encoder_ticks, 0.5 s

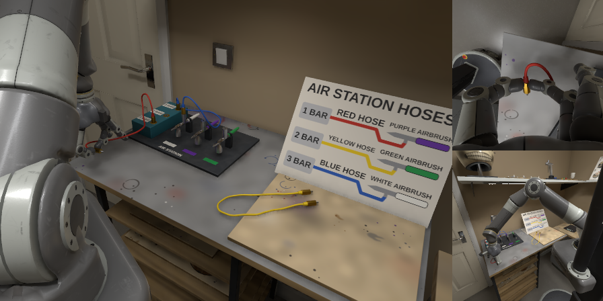R joints -58 50 15 90 -30 47 39, 283 582 946, 2 5 -100, 86 50 4, 6, tips 0 -18 157, 30 97 175, 0 11 159, -30 103 173. Torso joints 876. Camera 82 -305 1498, 52 65 -55, 79 -61 3
1387,2612,2221,3067,1708,2579,2491,6,0,-18,157,30,97,175,0,11,159,-30,103,173,876

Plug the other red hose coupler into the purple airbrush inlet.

1612,2511,2333,3147,1907,2540,2318,0,0,-2,147,30,94,176,0,-15,141,-30,108,170,875
